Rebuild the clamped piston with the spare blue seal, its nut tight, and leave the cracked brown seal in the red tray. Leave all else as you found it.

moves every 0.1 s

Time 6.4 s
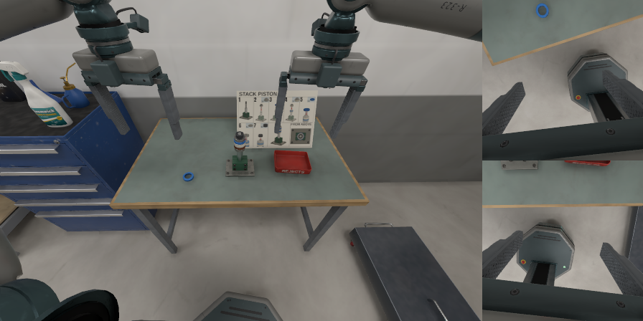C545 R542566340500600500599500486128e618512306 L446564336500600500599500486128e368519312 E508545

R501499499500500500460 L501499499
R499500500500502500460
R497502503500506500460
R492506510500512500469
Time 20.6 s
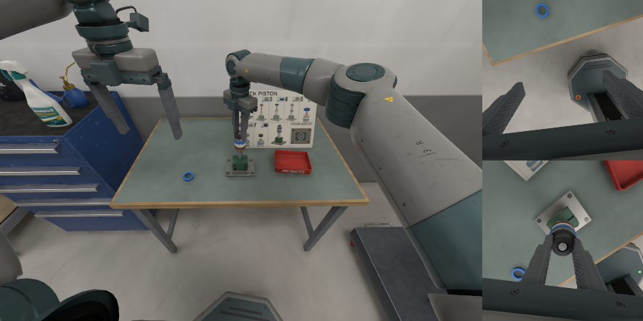C545 R500609395500600500577500436032e559538331 L447563336500600500599500486128e369519312 E508545

R502498498500428500500
R502498498500428500500
R502498498500430500500e495502500
R502498498500440500500
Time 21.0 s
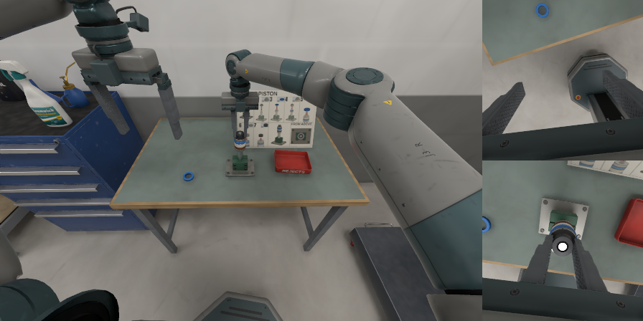C545 R500609395500600500599500514032e559540332 L447564336500600500599500486128e369519312 E508545

R502498498500453500500
R502499498500471500500
hold
hold
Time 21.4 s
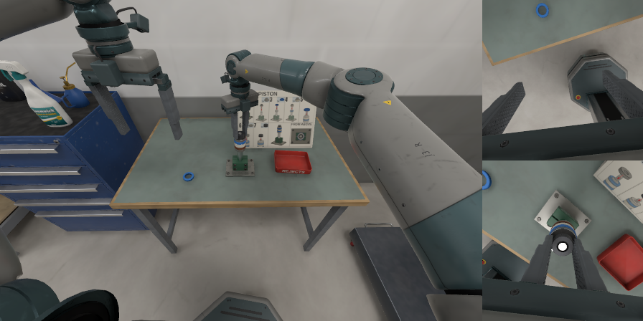C545 R500609395500600500585500553032e559540332 L447564336500600500599500486128e369519312 E508545

hold
hold
R501499498500511500512
R501499498500524500500
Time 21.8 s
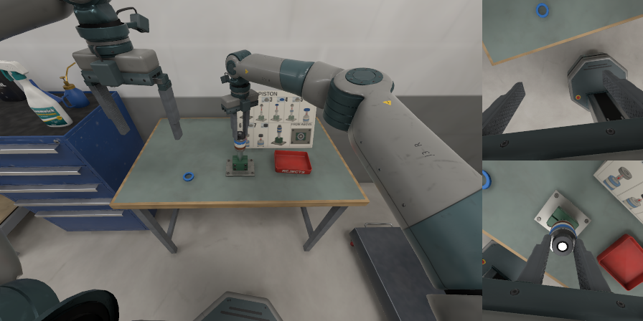C545 R500609395500600500587500550044e559540332 L447564336500600500599500486128e369519312 E508545

R501499498500542500500
R501499498500554500500
R500498498500563500500
R500498499500566500500
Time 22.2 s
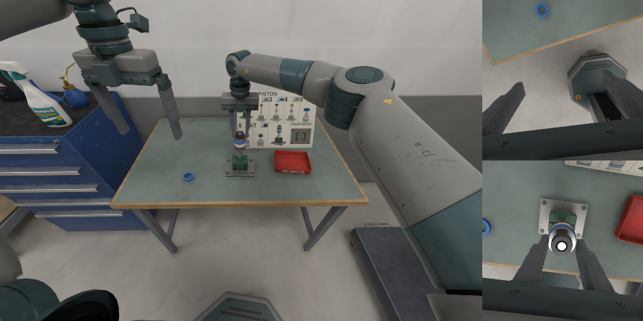C545 R500609395500600500600500491044e558539332 L447564336500600500599500486128e369519312 E508545

R501499499501567500500
R501499499501567500500
R501499498500567500500
R501499498500567500500
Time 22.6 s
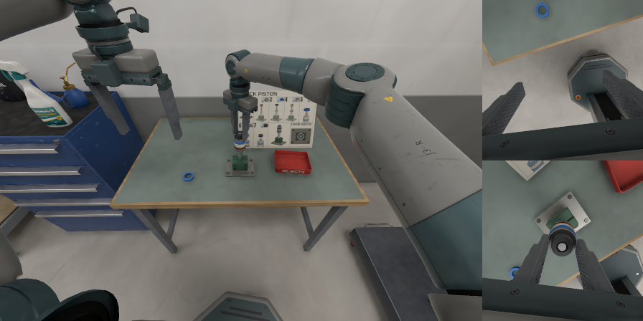C545 R500609395500600500565500424044e558538331 L447564336500600500599500486128e369519312 E508545

R501499498500567500500
R501499498500567500500
R501498498500568500500e495494498
R501499499500568500500
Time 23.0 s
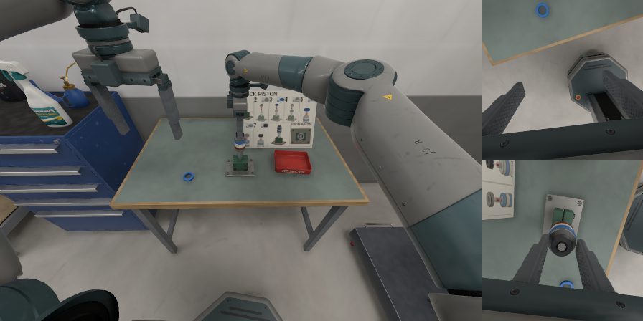C545 R500609394500600500492500400044e558536331 L447564336500600500599500486128e369519312 E508545

R501498499501568500500
R501499499501567500500
R501499498501567500500
R502499499500567500500
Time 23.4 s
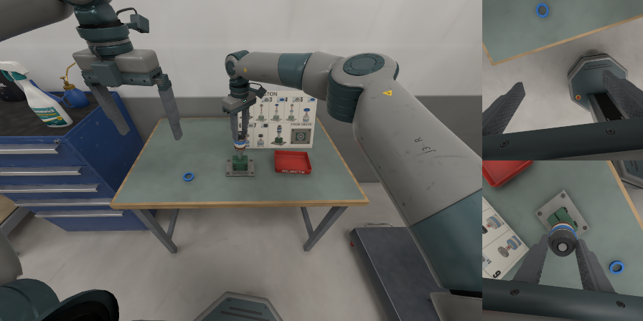C545 R500609395500600500425500434044e557534331 L447564336500600500599500486128e369519312 E508545

R501499498500567500500
R501498498500567500500
R501499498501567500500
R501499498501567500500
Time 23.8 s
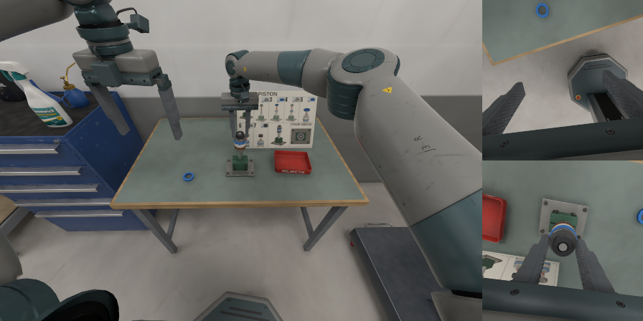C545 R500609395500600500400500506044e556532330 L447564336500600500599500486128e369519312 E508545

R501499499501567500500e492494498
R501498499500567500500
R501498499500567500500
R501499498500567500500
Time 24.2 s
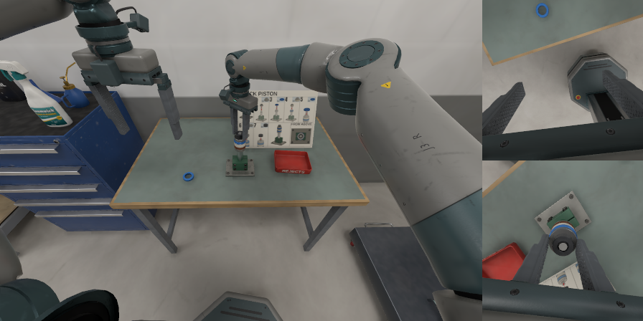C545 R500609395500600500433500574044e555529330 L447564336500600500599500486128e369519312 E508545

R501499498500568500500
R501499498500568500500
R501499498500567500500
R501499498500565500500
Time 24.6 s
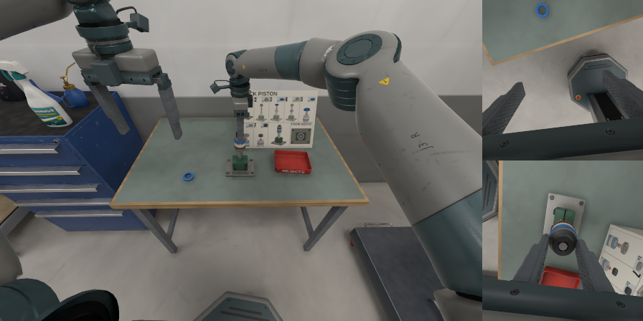C545 R500609395500600500504500600044e553526329 L447564336500600500599500486128e369519312 E508545

R501498498500556500500
R501498499501544500500
R501499499500527500500
hold
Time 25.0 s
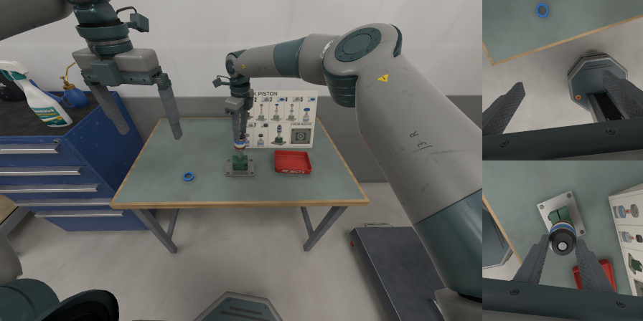C545 R500609395500600500550500586044e552524328 L447564336500600500599500486128e369519312 E508545

R501499498
R501499498500501500500
hold
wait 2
R501499499500500500476
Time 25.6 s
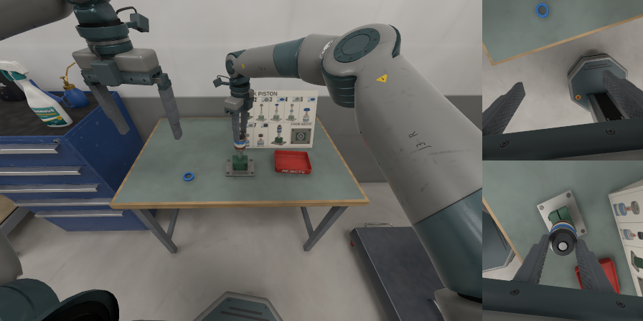C545 R500609395500600500552500585044e552524328 L447564336500600500599500486128e369519312 E508545

hold
hold
hold
R501499498501494500500
R501499498501484500500e498502501
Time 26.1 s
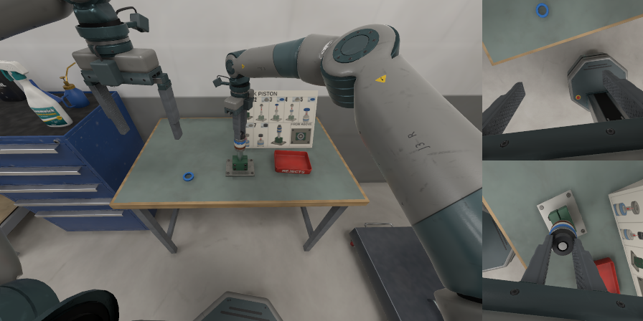C545 R500609395500600500551500586032e552524328 L447564336500600500599500486128e369519312 E508545

R501499498500468500500
R501499498500452500500
R501499498500441500500
R501499498500435500500
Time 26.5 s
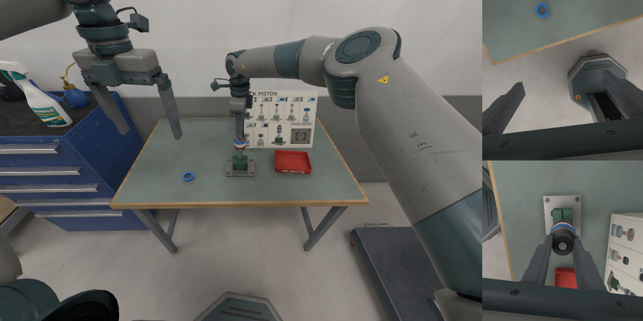C545 R500609395500600500507500600032e553525329 L447564336500600500599500486128e369519312 E508545

R501499498500434500500
R501499498500433501500
R501499498500433501500
R501499497500433500500
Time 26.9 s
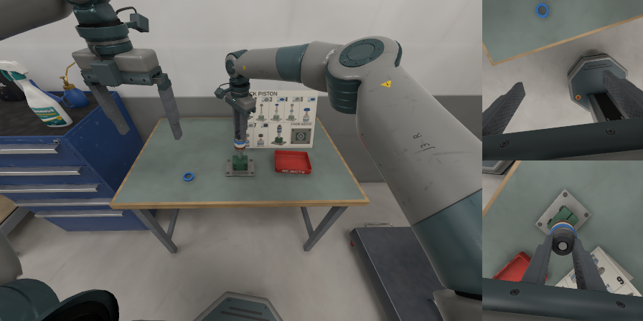C545 R500609395500600500436500577032e555528329 L447564336500600500599500486128e369519312 E508545

R501499497500433500500
R501499497500433500500
R501499497499433500500
R501499497499432500500
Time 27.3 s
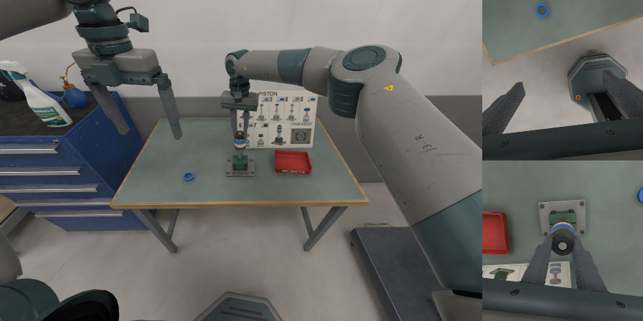C545 R500609395500600500401500510032e556531330 L447564336500600500599500486128e369519312 E508545

R502499497499432500500e498508501
R502499497499432500500
R502499497499433500500
R502499497500433500500
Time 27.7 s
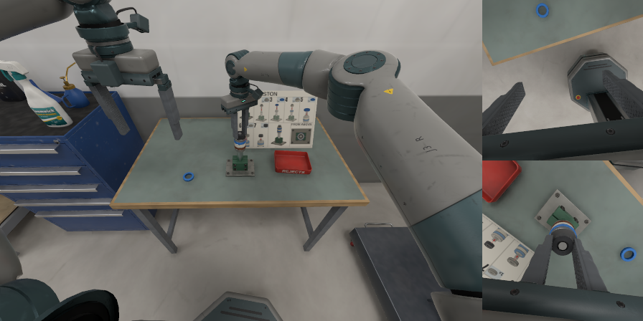C545 R500609395500600500422500437032e557533331 L447564336500600500599500486128e369519312 E508545

R502499497500433500500
R503499497500433500500
R503499497500433499500
R503499497500433499500
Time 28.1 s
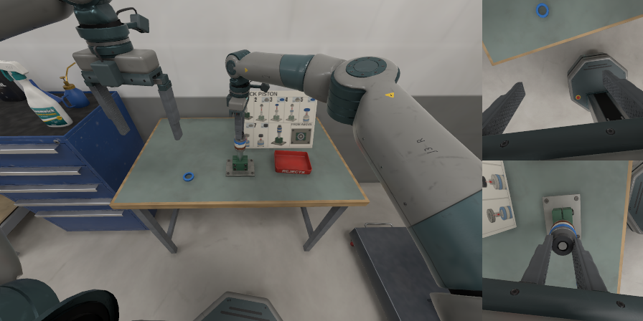C545 R500609395499600500489500401032e558535331 L447564336500600500599500486128e369519312 E508545

R503499498500433499500
R503499498500433499500
R503499498500433499500
R503499498500433499500
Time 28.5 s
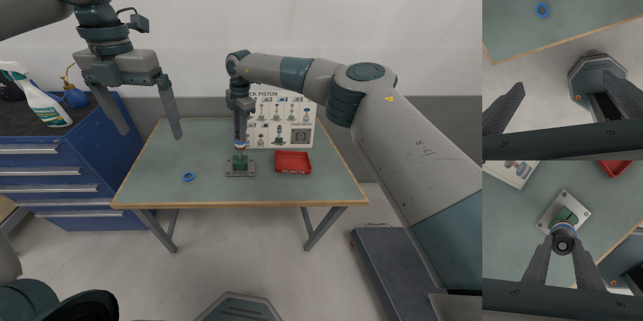C545 R500609395499600500561500421032e559538331 L447564336500600500599500486128e369519312 E508545

R503499499500433500500
R503499499500433500500
R502499499500433500500
R502499499501433500500
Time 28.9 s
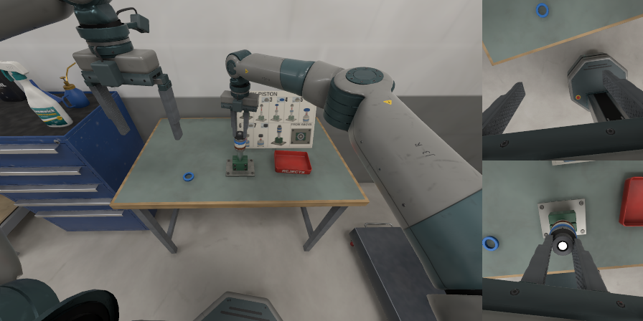C545 R500609395500600500599500486032e559540332 L447564336500600500599500486128e369519312 E508545

R502499499501438500500
R502499499501449500500
R502499499500464500500
R501499499500480500500
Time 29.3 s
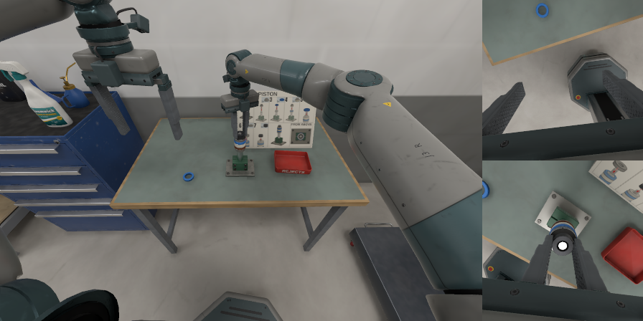C545 R500609395500600500588500547032e559541332 L447564336500600500599500486128e369519312 E508545

hold
hold
hold
hold
R501499499501511500512
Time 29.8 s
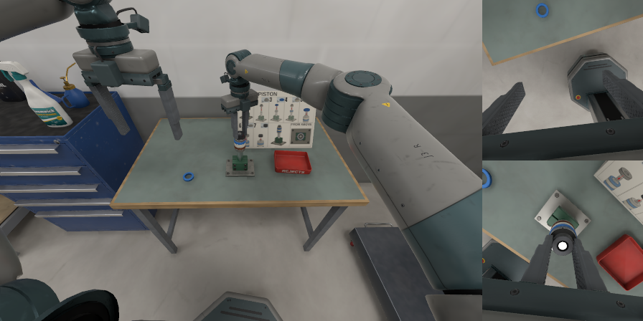C545 R500609395500600499584500553032e558541332 L447564336500600500599500486128e369519312 E508545

R501499499501524500500e496497500
R501499499500541500500
R501498498500554500500
R501498498500563500500
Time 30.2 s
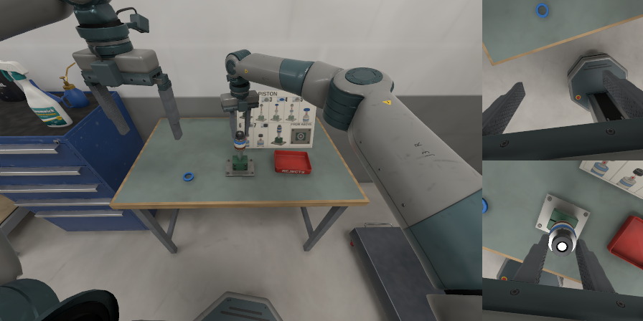C545 R500609395500600500598500518044e558539332 L447564336500600500599500486128e369519312 E508545

R501498498500566500500
R501499498500567500500
R501499498500567500500
R501499498500567500500
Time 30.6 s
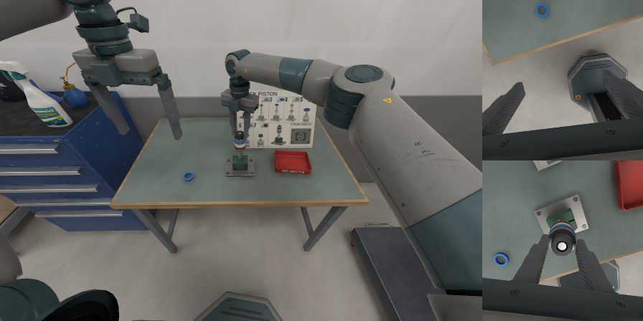C545 R500609395500600500583499445044e558538332 L447564336500600500599500486128e369519312 E508545

R501499499501567500500
R501499498501567500500e496495499
R501499498501567500500
R501499498500567500500
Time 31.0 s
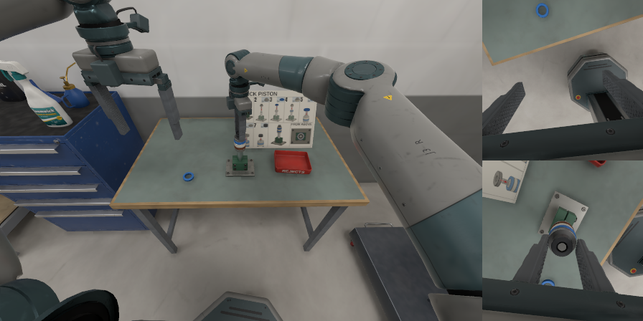C545 R500609395501600500521500402044e558536331 L447564336500600500599500486128e369519312 E508545

R501498499500568501500
R501499499500568501500
R501499499501568500500
R502499498500567500500
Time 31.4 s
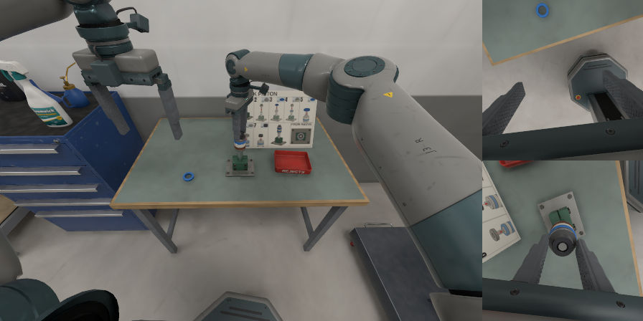C545 R500609395500600500446500416044e557535331 L447564336500600500599500486128e369519312 E508545

R501498498500567500500
R501498498500567500500e493494498
R501499499501567500500
R501499499501567500500
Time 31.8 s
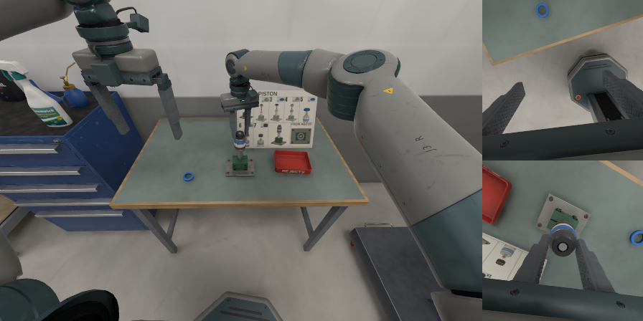C545 R500609395500600500402500478044e556532330 L447564336500600500599500486128e369519312 E508545

R501499498500567500500
R501498498500567500500
R501499498500567500500
R501499498500567500500
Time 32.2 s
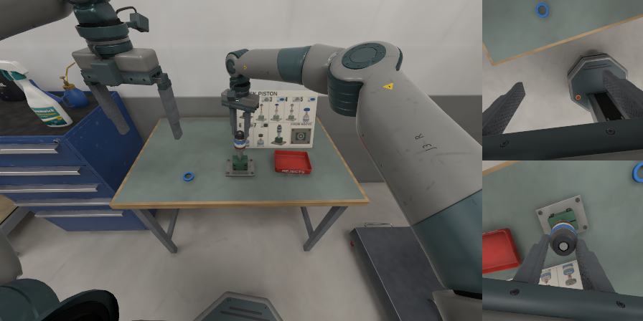C545 R500609395500600500415500552044e555529330 L447564336500600500599500486128e369519312 E508545

R501499498500567500500
R501498498500567500500
R501499499500567500500
R500499499500567500500e488493497
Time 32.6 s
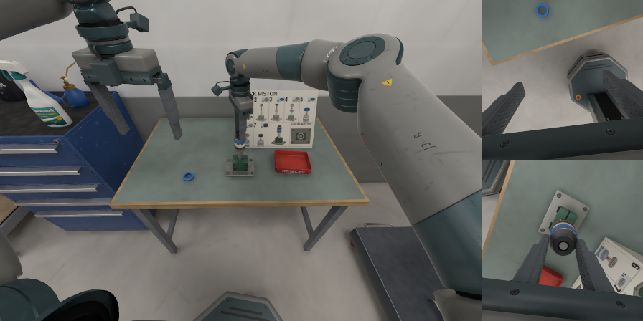C545 R500609395500600500476500597044e554527329 L447564336500600500599500486128e369519312 E508545

R501499499500566500500
R501498498500557500500
R501498498500545500500
R501499498500527500500
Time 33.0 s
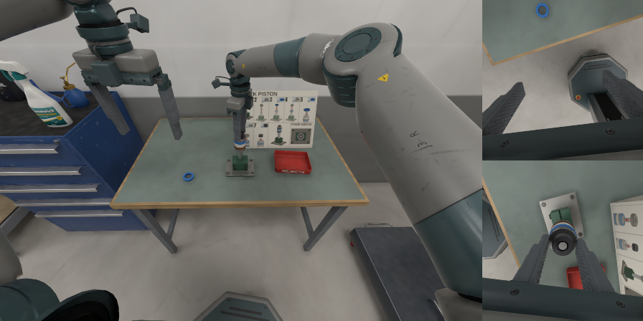C545 R500609395500600500542500591044e552524328 L447564336500600500599500486128e369519312 E508545

hold
hold
hold
hold
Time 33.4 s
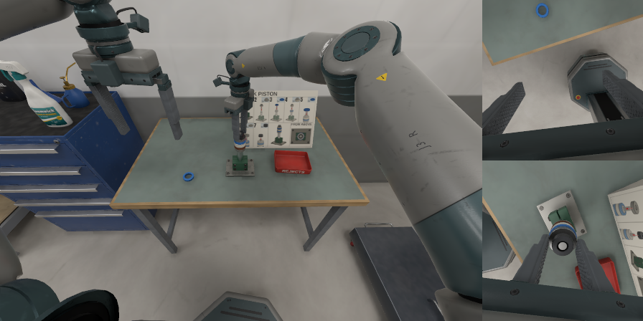C545 R500609395500600500552500585044e551523328 L447564336500600500599500486128e369519312 E508545

R501499498500500500476
hold
hold
hold
R501499498500494500500
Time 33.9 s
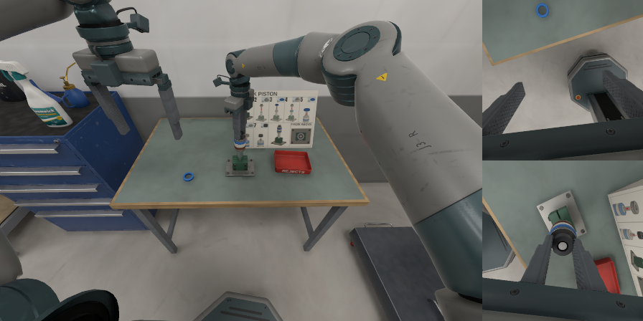C545 R500609395500600500552500585032e551523328 L447564336500600500599500486128e369519312 E508545

R501499498500484500500
R501499498500468500500
R501499498500452500500
R501499498500441500500
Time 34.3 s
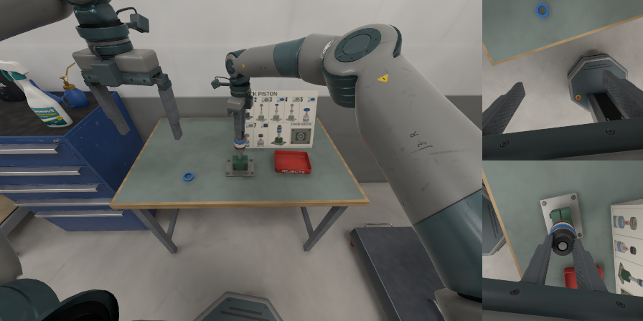C545 R500609395500600500525500597032e552525328 L447564336500600500599500486128e369519312 E508545

R501499498500435500500
R501499498500434500500
R501499498500433500500
R501499498500433500500
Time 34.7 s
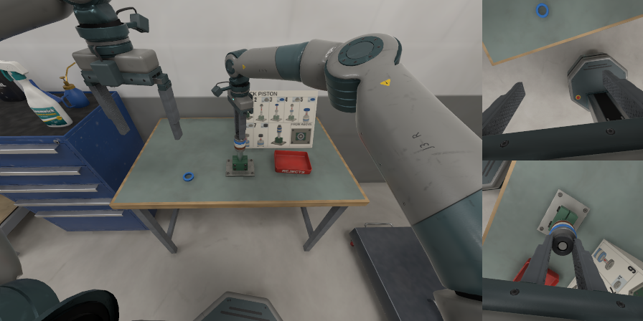C545 R500609395501600500452500588032e554528329 L447564336500600500599500486128e369519312 E508545

R501499498500433501500
R501499497500433501500
R501499497500433500500
R501499497500432500500
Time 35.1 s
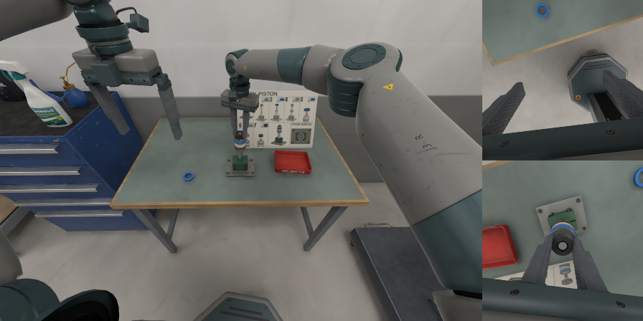C545 R500609395500600500404500529032e556530330 L447564336500600500599500486128e369519312 E508545

R501499497500432500500
R502499497499432500500
R502499497499433500500
R502499497499433500500
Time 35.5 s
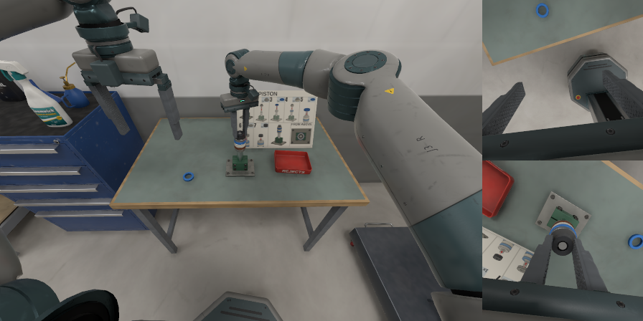C545 R500609395500600500412500453032e557533330 L447564336500600500599500486128e369519312 E508545

R502499497500433500500
R502499497500433500500e497507502
R502499498500433500500
R502499498500433499500
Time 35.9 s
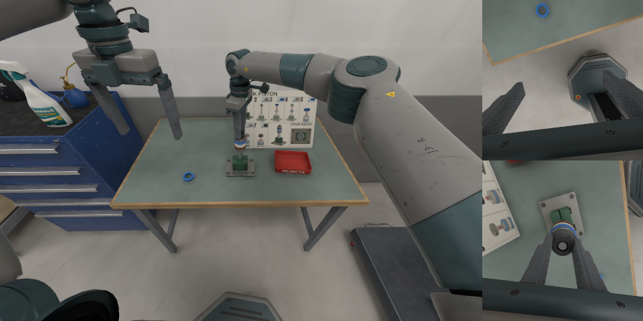C545 R500609395500600500469500405032e558535331 L447564336500600500599500486128e369519312 E508545

R502499498500432499500
R502499498500432499500
R502499498500433500500
R502499498500433500500
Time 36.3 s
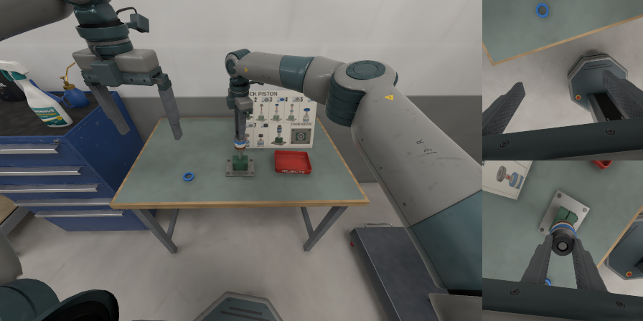C545 R500609395500600500545500411032e558537331 L447564336500600500599500486128e369519312 E508545

R502499498500433500500
R502499498500433500500
R502499498500433500500
R502499498500433500500
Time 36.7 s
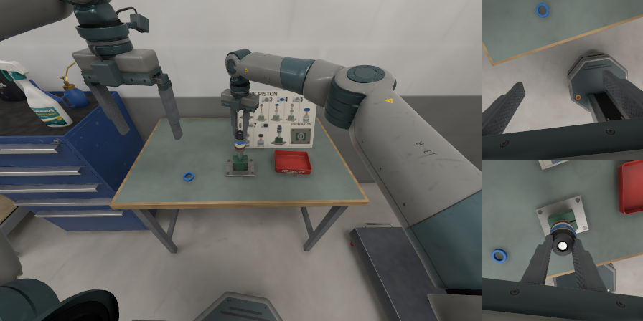C545 R500609395500600500595500467032e559539332 L447564336500600500599500486128e369519312 E508545

R502499498500432500500
R502499498500438500500
R502499498500449500500
R502499498500465500500
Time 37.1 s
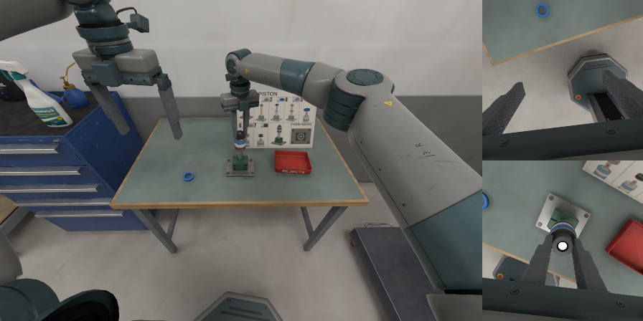C545 R500608395500600500593500538032e559540332 L447564336500600500599500486128e369519312 E508545

R502499498500480500500
hold
hold
hold
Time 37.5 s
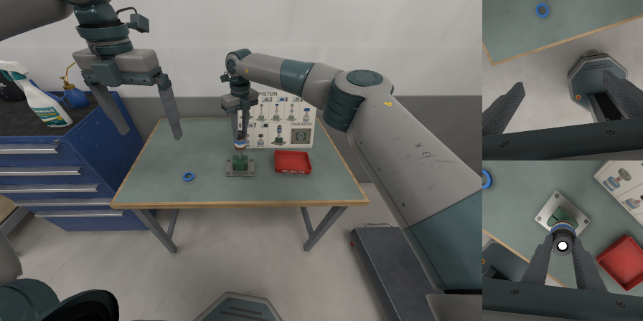C545 R500608395500600500584500554032e559541332 L447564336500600500599500486128e369519312 E508545

hold
R502499498500511500512
R502499498500524500500e494496500
R501499498500542500500
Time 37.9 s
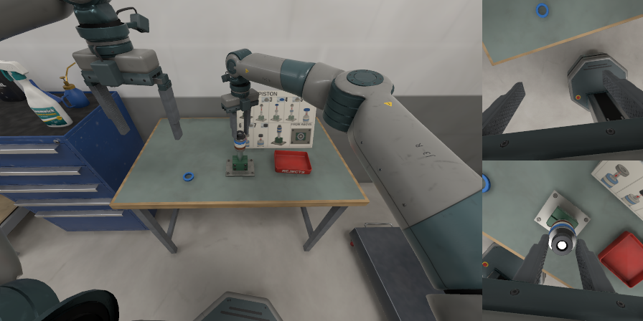C545 R501609395500600500589500545044e559540332 L447564336500600500599500486128e369519312 E508545

R500499499500555500500
R500499499500563500500
R500499499500566500500
R501499498500567500500
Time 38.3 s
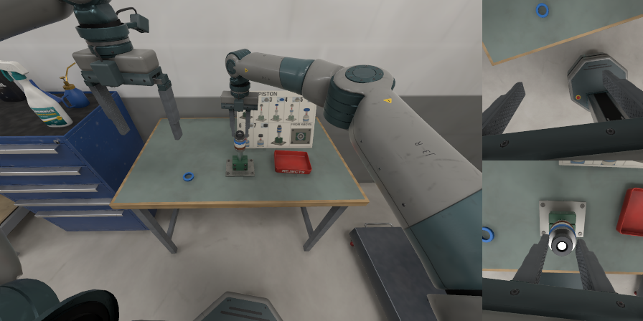C545 R500609395500600500598500480044e558538332 L447564336500600500599500486128e369519312 E508545

R501499498500567500500
R501498498501567500500
R501498498501567500500
R501499498500567500500
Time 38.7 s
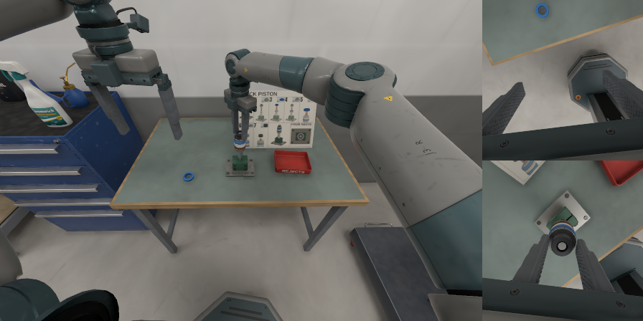C545 R500609395500600500556500417044e558537331 L447564336500600500599500486128e369519312 E508545

R501499499500567500500
R501499499500567500500
R501498499501567500500
R501499498501567500500
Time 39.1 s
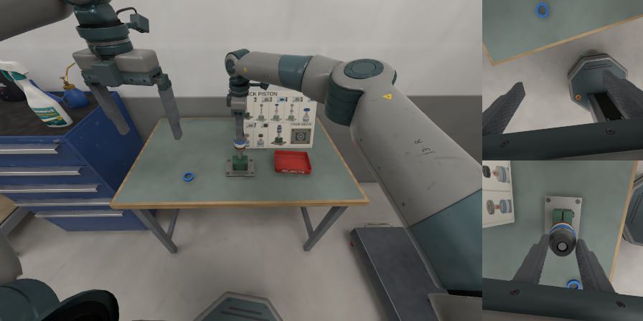C545 R500609395500600500482500402044e557536331 L447564336500600500599500486128e369519312 E508545

R501499498501567500500e494494499
R501499498500567501500
R501499498500567500500
R501498499500567500500
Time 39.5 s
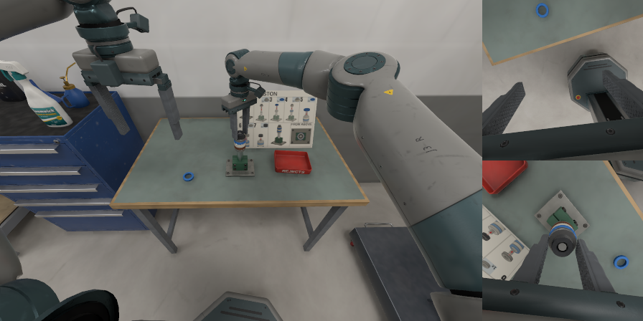C545 R500609395500600500419500442044e557533331 L447564336500600500599500486128e369519312 E508545

R501499499500567500500
R501499499501567500500
R501499498501567500500
R501499498501567500500
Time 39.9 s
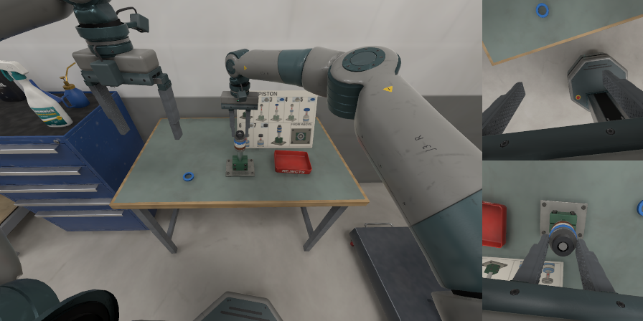C545 R500609395500600500401500515044e556531330 L447564336500600500599500486128e369519312 E508545

R501498498500568500500
R501499498500568500500
R501499498500567500500e490494498
R501499498500567500500
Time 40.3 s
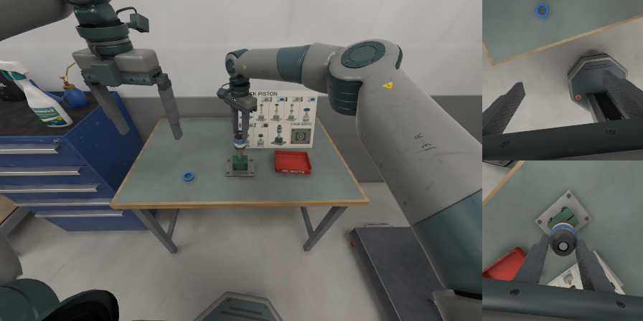C545 R500609395500600500441500581044e555529330 L447564336500600500599500486128e369519312 E508545

R501498498500567500500
R501498498500567500500
R501499499500565500500
R501499499500556500500
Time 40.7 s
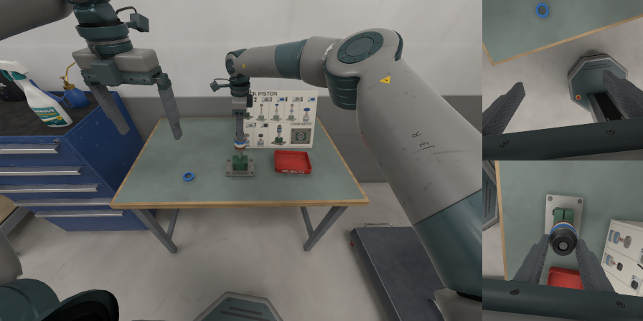C545 R500608395500600500514500599044e553525329 L447564336500600500599500486128e369519312 E508545

R501499499500544500500
R501499498500527500500
hold
hold
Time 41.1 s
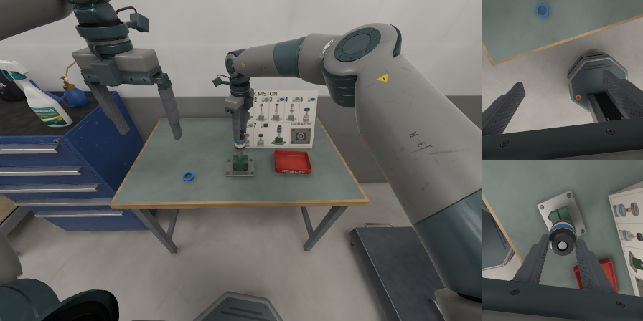C545 R500608395500600500551500586044e552524328 L447564336500600500599500486128e369519312 E508545

hold
hold
R501498499501500500476
hold
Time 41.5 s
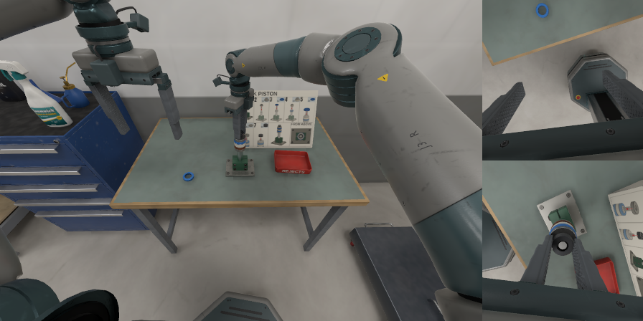C545 R500608395500600500552500586033e552524328 L447564336500600500599500486128e369519312 E508545

hold
hold
R501499498500494500500
R501498498500484500500
R501498498500469500500
